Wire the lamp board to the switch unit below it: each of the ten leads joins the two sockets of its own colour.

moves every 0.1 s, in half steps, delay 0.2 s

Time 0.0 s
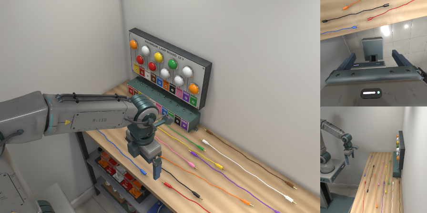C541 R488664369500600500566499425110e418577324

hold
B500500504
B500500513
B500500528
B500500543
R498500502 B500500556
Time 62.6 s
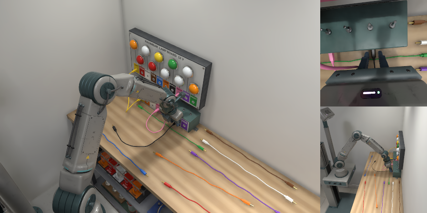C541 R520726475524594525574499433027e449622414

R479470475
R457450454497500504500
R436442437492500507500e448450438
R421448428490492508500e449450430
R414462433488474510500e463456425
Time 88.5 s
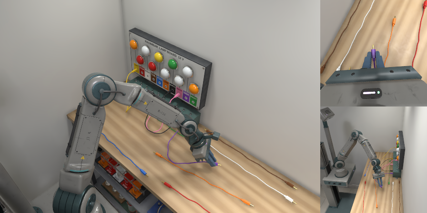C541 R557716408556582484475498403012e450621412

R444434599500454500500
R442444600500444500500
R440452600502440500500
R438462599502440500500
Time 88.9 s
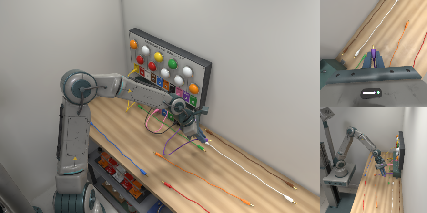C541 R545699429558582498499498400012e437615406

R436470599500440500500
R435478603500438500500
R433486606500440500500
R438498608502446500500
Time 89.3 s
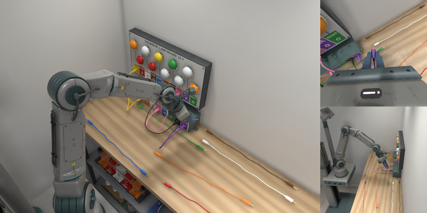C541 R533692450554582521540498408012e435608393

R446510609502452500500
R476520595502466500500
R502524576500480500500
R520518551
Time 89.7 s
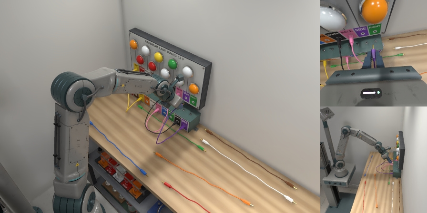C541 R522692472542582539570498429012e439608391

R520510533
R513502515502500500500
hold
hold
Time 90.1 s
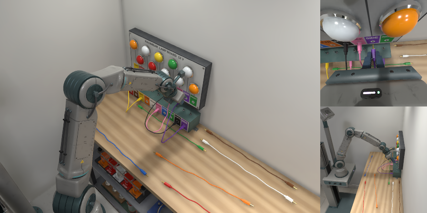C541 R525695481540582541574498433012e444612399

hold
hold
R502500500
R505500505
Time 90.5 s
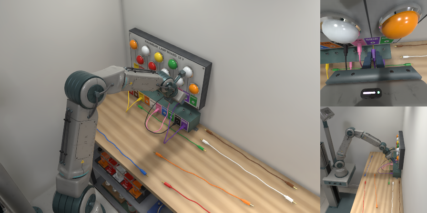C541 R525695481540581542574498433012e445612399

R507500508
R508500510
R509498508
R509500508
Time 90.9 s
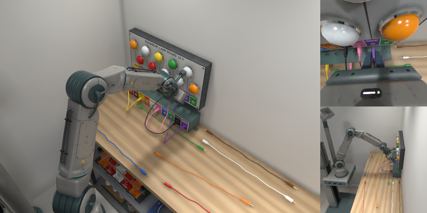C541 R526695482540582542574498433012e445613400

R511498508
R510498510
R512498511
R514498511503500496500
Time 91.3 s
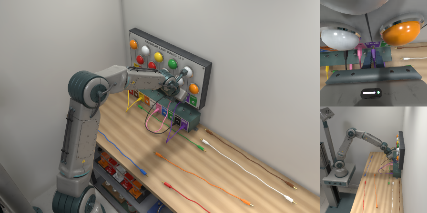C541 R527695484539582542574498433012e446614402

R512498511
R516498513505500495500
R517498516508500493500
R519496516
